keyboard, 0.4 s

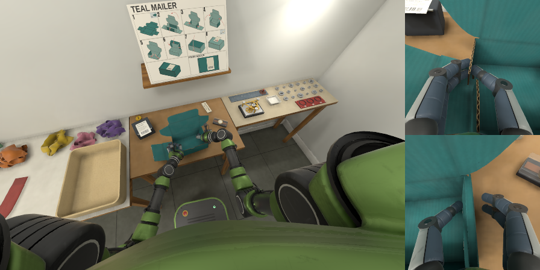R 2 815 506, -25 73 64, 93 0 36, 34, tips 0 -26 146, 12 25 147, -12 25 147. L -192 808 414, -30 45 84, 94 -1 33, 0, tips 0 4 145, 12 -10 148, -12 -11 148. Base. Camera 851, 0 86 52, 100 0 0

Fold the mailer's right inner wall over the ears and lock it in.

R> a7 f2 w5 i1 q1 l2 x6 index 0 -5 0 middle 0 -5 0
